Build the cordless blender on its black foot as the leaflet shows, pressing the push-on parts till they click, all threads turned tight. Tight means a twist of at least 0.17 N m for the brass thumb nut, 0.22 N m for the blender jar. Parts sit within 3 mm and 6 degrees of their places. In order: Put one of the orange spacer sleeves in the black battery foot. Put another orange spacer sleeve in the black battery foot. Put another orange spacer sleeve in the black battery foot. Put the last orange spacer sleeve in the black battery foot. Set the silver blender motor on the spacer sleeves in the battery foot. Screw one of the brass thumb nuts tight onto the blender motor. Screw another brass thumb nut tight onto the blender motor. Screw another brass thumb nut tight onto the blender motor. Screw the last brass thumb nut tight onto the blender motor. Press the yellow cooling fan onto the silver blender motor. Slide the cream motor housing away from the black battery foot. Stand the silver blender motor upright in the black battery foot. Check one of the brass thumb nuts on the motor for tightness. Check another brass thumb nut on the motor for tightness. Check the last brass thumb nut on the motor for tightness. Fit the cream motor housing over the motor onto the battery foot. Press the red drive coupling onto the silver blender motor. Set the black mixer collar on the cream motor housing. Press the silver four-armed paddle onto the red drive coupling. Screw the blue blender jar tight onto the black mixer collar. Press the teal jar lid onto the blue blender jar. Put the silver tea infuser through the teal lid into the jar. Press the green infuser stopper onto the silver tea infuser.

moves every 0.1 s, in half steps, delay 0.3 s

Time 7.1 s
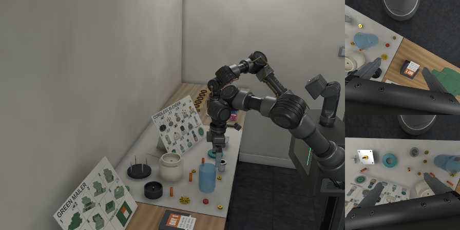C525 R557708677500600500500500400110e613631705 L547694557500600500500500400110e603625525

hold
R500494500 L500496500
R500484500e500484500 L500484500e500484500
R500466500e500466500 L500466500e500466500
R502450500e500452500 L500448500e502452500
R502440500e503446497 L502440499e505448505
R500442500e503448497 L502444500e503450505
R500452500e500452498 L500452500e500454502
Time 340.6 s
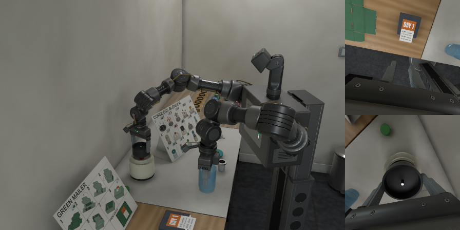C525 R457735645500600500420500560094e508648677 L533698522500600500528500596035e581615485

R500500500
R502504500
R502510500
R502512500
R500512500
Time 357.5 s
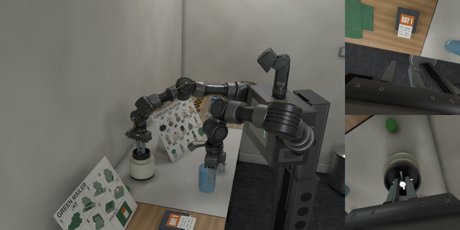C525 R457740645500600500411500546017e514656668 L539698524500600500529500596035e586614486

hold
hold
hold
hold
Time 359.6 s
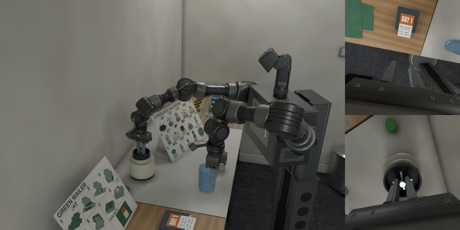C525 R457741645499600499411499546017e514658668 L540698524500600500529500596035e586615486

R496506501500500500500
hold
R496502501
R496500501
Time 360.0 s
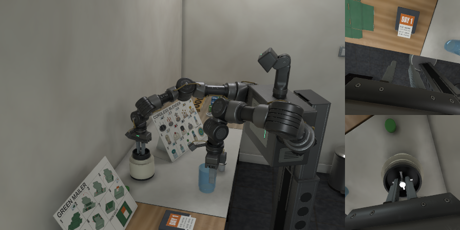C525 R457741645499600499411500546017e514657668 L540698524500600500529500596035e587614486

hold
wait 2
R500500500500500500500
hold
hold
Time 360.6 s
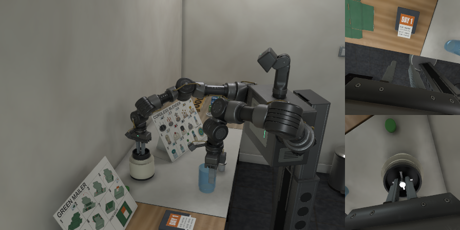C525 R457741645499600499411500546017e514657668 L540698525500600500529500596035e587614486

hold
R500500500
hold
hold
hold
R500500500500500500519
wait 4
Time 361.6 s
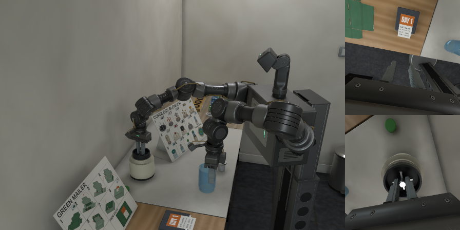C525 R457741645499600499411500546017e514657668 L539698525500600500529500596035e586614486

hold
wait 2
R500472502 L501490521500500500540
R503444505500504500500 L503482546500500500540
R524424518500510500500 L506494579500500500540
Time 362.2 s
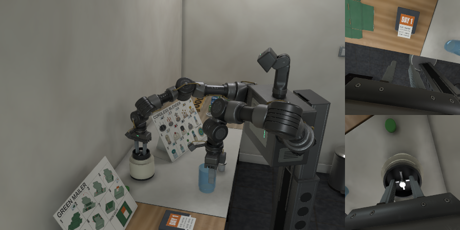C525 R457741645499600499411500546036e514657668 L539698525500600500529500596035e586614486

R554424533500516500500 L508516605500498500540
R581426550500520500500e520414630 L508538623500498500540e428496567
R595432558500522500500e534410634 L508548631500498500540e419498579
R605438562500524498500e542420625 L508552631500498500531e417504591
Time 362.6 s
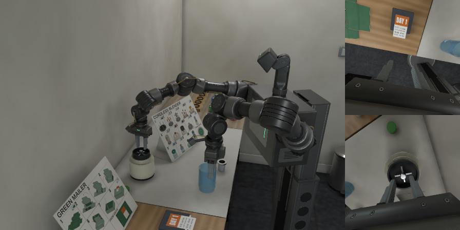C525 R459731646499600500413500549036e515651671 L540697534500600500529500596057e584612490

R607440560500524498500e550426611 L508552629e417512599
R607440558500524498500e555438604 L508554629502498500500e419518606
R607442558500524498500e559446598 L508554629e424522613
R605444560499524498500e565446590 L508552629e431526619
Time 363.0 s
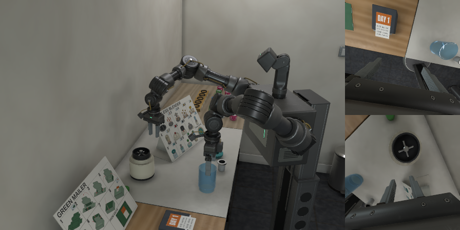C525 R477718657499600500421499561036e520635695 L541706559500600499527501596110e569612505

R603444559500524498500e569448582 L508552631e439532625
R594448555500522498500e565460573 L508552629502498500500e449538626
R583454547500518498500e562466560 L508554623e458542626
R567464537501516496500e555466544 L507554611
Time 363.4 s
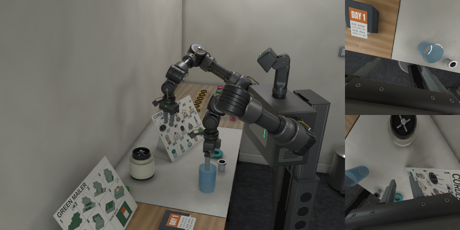C525 R496707668498600500431499573036e531624715 L543716583500600499527501596110e554616527

R551474527501512496500e544474531 L504554594
R529486515e524486518 L503552564
R513494507 L501546537
L501530515
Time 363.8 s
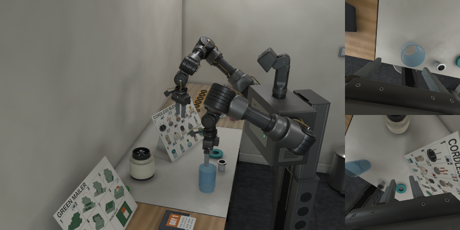C525 R511699676499600500440499580036e543616727 L544726606500600499526500597110e545623551

L499516504
R500500498500500500500
L500502498500498500500
hold
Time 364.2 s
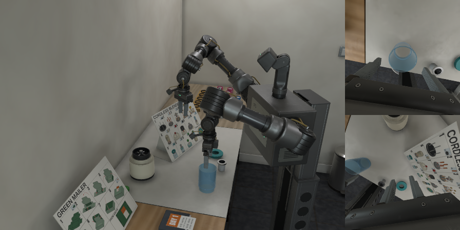C525 R514697678500600500442500581036e547614729 L544734614500600500526500597110e542630562

hold
hold
L502520500
L502540500
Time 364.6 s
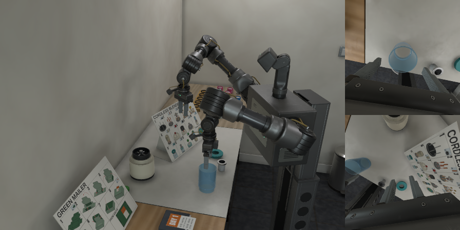C525 R514697678500600500442500581036e547614729 L544734614500600500525500597110e542631562

L504558501
L500560500
L500554500
L500542500
L502522500
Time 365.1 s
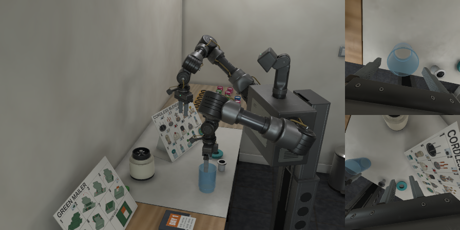C525 R514697678500600500442500581036e547614729 L545741614500600500525500597110e540636563

L502508500
hold
L500500500500500502460
L500500500500500502460
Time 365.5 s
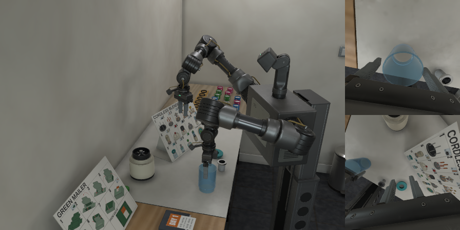C525 R514697678500600500442500581036e547614729 L545749614500600500525500597110e538643565

L500500500500500500460
L500500500500500500460
L500500500500500500460
L500500498500500500490
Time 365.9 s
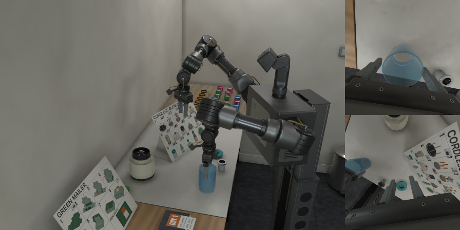C525 R514697678500600500442500581036e547614729 L545749614500600500525501597099e538643565

L500500498500500500490
L500500498500500500490
hold
hold
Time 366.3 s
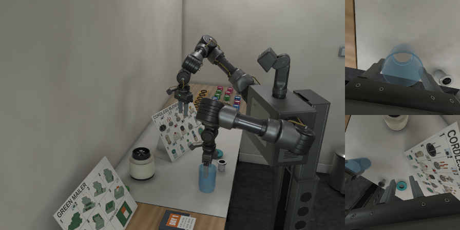C525 R514697678500600500442500581036e547614729 L545749614500600500525501597091e538643565

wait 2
L500478498500494500500
L497456493500486500500
L491444477502468500500
L483450459500452500500e509460447
R500498498 L476454439500436500500e508466430
L467456422500424500500e511468418
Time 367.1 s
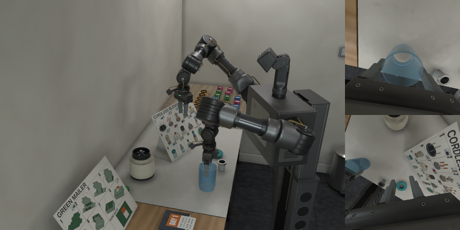C525 R514697678500600500442500581036e547614729 L545746613500600500521500598091e539640564

L464456411500416500500
L461458404500412500500
L462460402500410500500
L462462402500410500500
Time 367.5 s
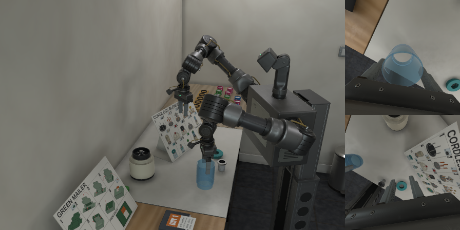C525 R514697678500600500442500581036e547614729 L540736603500600500483500598091e540634551

L463462405500412500500e532482411
L463460405498412500500e534480418
L466464412498418500500e534484428
L468468420500426500500e531490440
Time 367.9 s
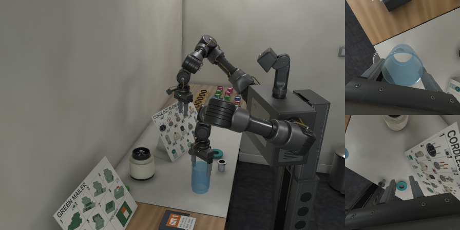C525 R514697678500600500442500581036e547614729 L533729585500600500431500572091e544630531

L473474434500438500500
L480478448500452500500
L487486468500472500500
hold
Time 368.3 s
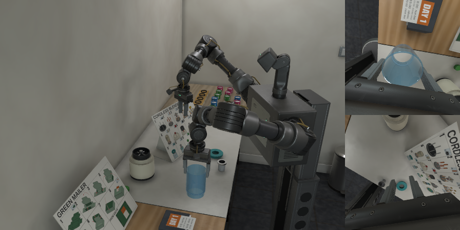C525 R514697678500600500442500581036e547614729 L526722568500600500403500525091e551628517

hold
hold
hold
hold
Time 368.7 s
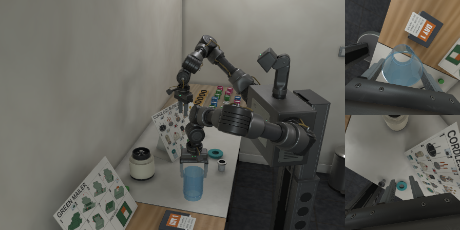C525 R514697678500600500442500581036e547614729 L523719560500600500400500503091e554627511

B500500498
B501500490
B501500478
L499500504 B502500466
R501502506 B502500456
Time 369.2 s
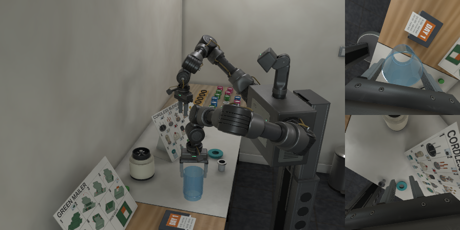C525 R514697678500600500442500581036e547614730 L523719561500600500400500503091e553627512

B503500446
L501498502 B503500437
R502498500 L501498502 B504500430
B504500425
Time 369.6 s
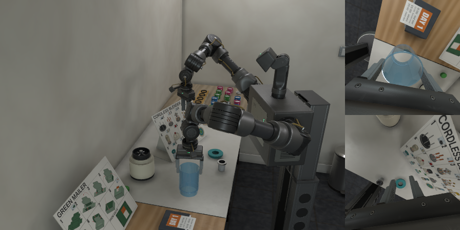C525 R519697688500600500449500586036e556614736 L518719570500600500401500512091e544627519

B504500421
R501500502500502500500 B504500417
B505500416
B505500418
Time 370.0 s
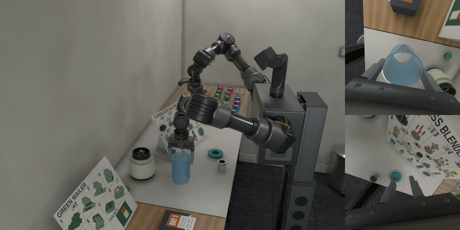C525 R533697709500600500467500594036e579614750 L509719594500600500405500531091e525627539

L500498500 B504500420
B504500424
B504500431
B503500438
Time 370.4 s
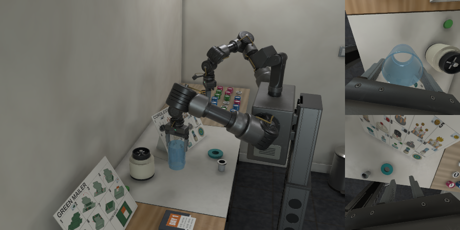C525 R555697731500600500491500600036e609615760 L505719625500600500415500552091e507627567

R499500498 B503500447
B502500456
L499500496 B502500466
R499500498500498500500 B501500478
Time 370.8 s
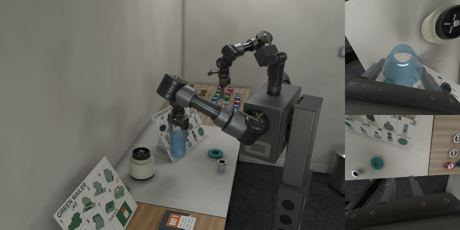C525 R578697745500600500511500599036e637615762 L507719651500600500427500569091e498627594

R499498498 B501500489
R497498497 L499500496
hold
hold
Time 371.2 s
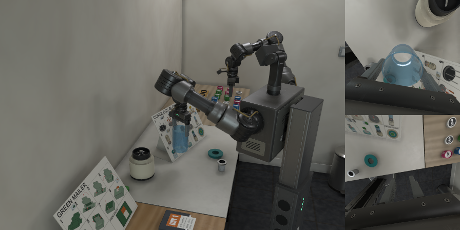C525 R591697750500600500521500598036e651615761 L511719664500600500435500576091e495627608

L500498500
hold
hold
hold
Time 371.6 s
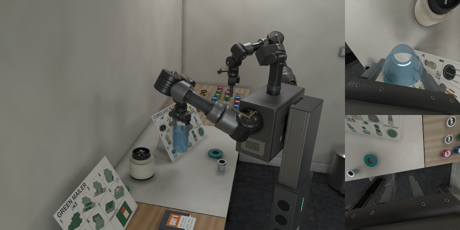C525 R591697750500600500521500598036e651614761 L511719664500600500435500576091e495627609

hold
L483488494500484500500
L466474488500466500500
L445460481500448500500
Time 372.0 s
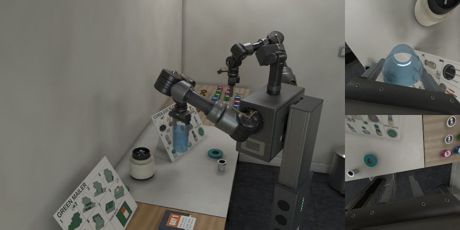C525 R591697750500600500521500598036e651614761 L511719664500600500435500576091e495627609

L434454476500438500500
L421448471500424500500e505468454
L411444468500416500500e510464457
L403448467500412502500e507472463
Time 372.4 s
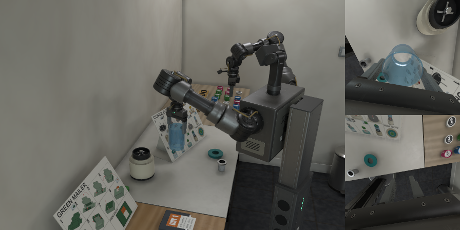C525 R591697750500600500521500598036e651615761 L504714662500600500419500559091e494626605

L399456466500412502500e505482470
L396470463500412502500e505486481
L394480462500414500500e499498487
L403494467500422500500e491514494
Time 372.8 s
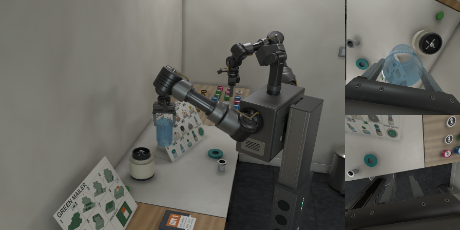C525 R591697750500600500521500598036e651615761 L487704656500600500400500507091e495621596

L415504469500430502500e487522501
L430516475500446502500e488522505
L447522481500460502500e488522505
L465528490500478500500e487526503
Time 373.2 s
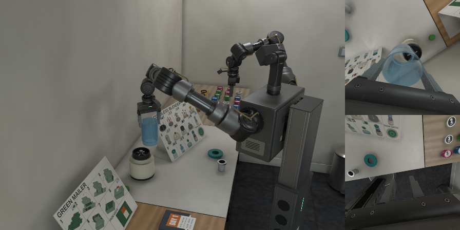C525 R591697750500600500521500598036e651614761 L467701649501600501411501454091e494620593

L483532494e487524501
L495526497
L500516498
L502506500
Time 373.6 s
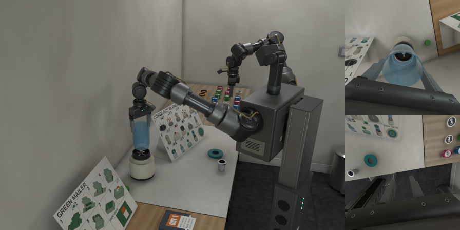C525 R591697750500600500521500598036e651614761 L458706646500600500425500434091e492625594

hold
hold
hold
hold
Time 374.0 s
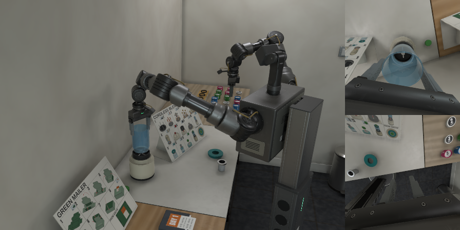C525 R591697750500600500521500598036e651614761 L457709645500600500425500434091e491627594

hold
L501502496503500503500
L504504493505500505500
L506504491506500508500
L506504491508500508500
L506504493509500506500
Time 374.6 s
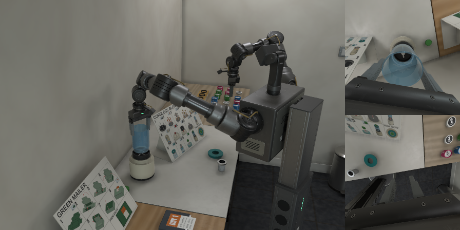C525 R591697750500600500521500598036e651614761 L457709645499600501425500434091e491628593

L506506493509500506500
L505506497
L503508497503500503500
L503508497
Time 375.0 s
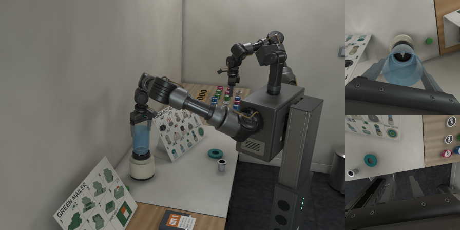C525 R591697750500600500521500598036e651614761 L458710644494600506425500434091e489628586

L505508495
L505506497499500498500
L500506500497500497500
L497506503495500497500
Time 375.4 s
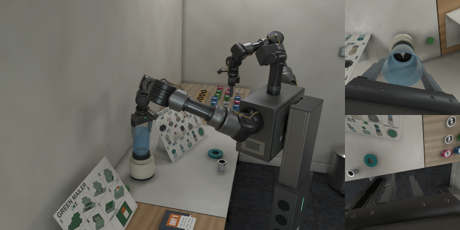C525 R591697750500600500521500598036e651614761 L459712643492599509425500434091e489630582

L495506505493500494500
L494504507493500494500
L494504507493500494500
L494506507493500496500
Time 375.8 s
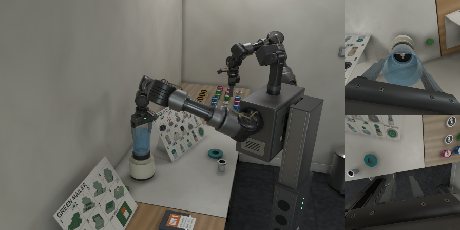C525 R591697750500600500521500598036e651614761 L459713643494600506425500434091e488630584

L496506507493500494500
L497506505
L499508504
L500512502
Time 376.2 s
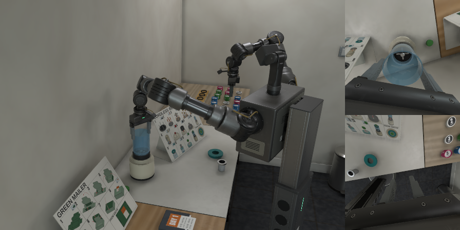C525 R591697750500600500521500598036e651614761 L458714644498600502425500434090e489631590

L500516500
L500500500500500500500
hold
hold
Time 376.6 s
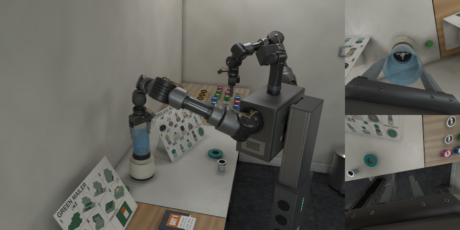C525 R591697750500600500521500598036e651614761 L458715645500600500425500434090e489631594

hold
hold
hold
L500504500500550500500
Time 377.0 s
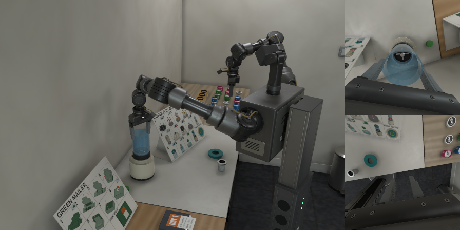C525 R591697750500600500521500598036e651615761 L457715645500600500425500434090e489631594

L498510500500598500500
L498510500500632500500
L496510499500634500500e501500496
L494510499500638500500e497506493
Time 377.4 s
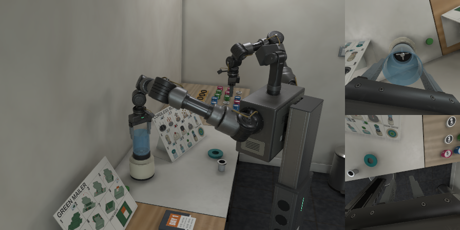C525 R591697750500600500521500598036e651614761 L458715645500600500409500458090e489630594

L494510499502636500500e495508495
L494510499502636500500e499500498
L494510499500636500500e498504500
L494510501500638500500e500502500
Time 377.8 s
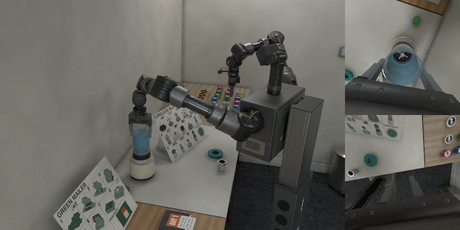C525 R591697750500600500521500598036e651614761 L458715645500600500406500533090e490630594

L494510501500638500500e498506500
L496510501500638500500e498506501
L495510503500636500500e498504501
L495510503500636500500e498504501
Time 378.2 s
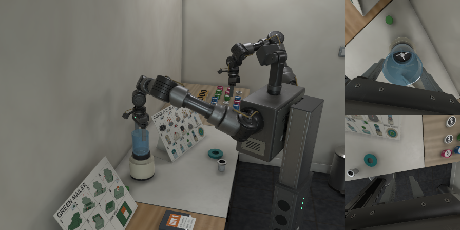C525 R591697750500600500521500598036e651614761 L457715645500600500466500594090e490630594

L497510505500636500500e499504504
L497510505500636500500e498508501
L497510505500638500500e498508501
L499510504500636498500e498504501
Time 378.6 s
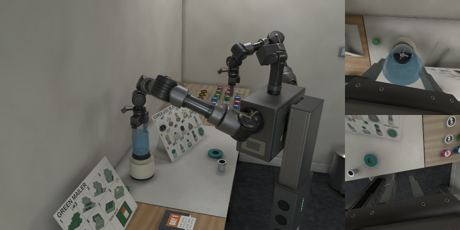C525 R591697750499600500521500598036e651614761 L457715645500600500552500585090e490630595

L499512504500636498500e498504500
L501512504500636500500e500502500
L501512504500638500500e499506498
L501510502500636498500
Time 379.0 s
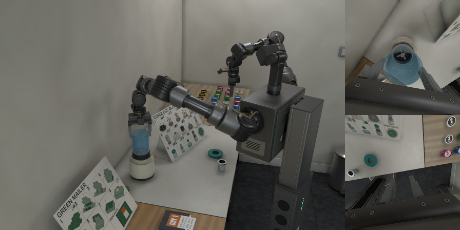C525 R591697750500600500521500598036e651614761 L457715645500600499599500513090e490630595

L501512502500628498517e499502498
L501512502500588498500e497506497
L501510502500542500500
hold
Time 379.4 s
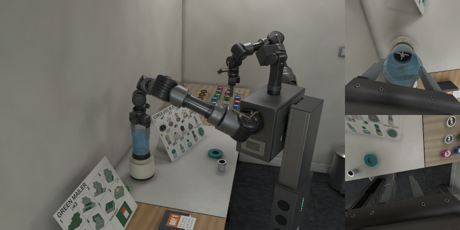C525 R591697750500600500521500598036e651615761 L457715645500600500573500431090e490629595

L500498500500494500500
L500494498500454500500
L499492496500410500500
L499494498500382500500
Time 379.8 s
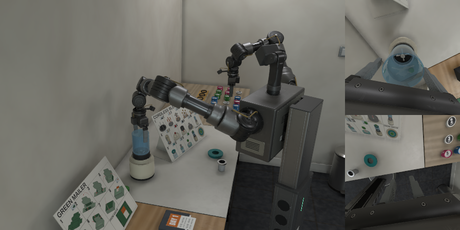C525 R591697750500600500521500598036e651614761 L457717646500600500551500414107e490630595

L499498498500376500500
L500500500500374500500e497508497
L500500500500376500500
L502500500500376500500e500498500
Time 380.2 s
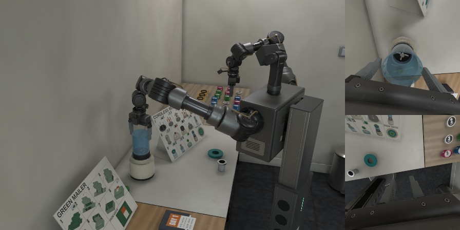C525 R591697750500600500521500598036e651614761 L457716645500600500589500455107e489632594

L500500500500376500500
L500500500500376500500e502494499
L500502500500376500500
L500500498500376500500e502494500
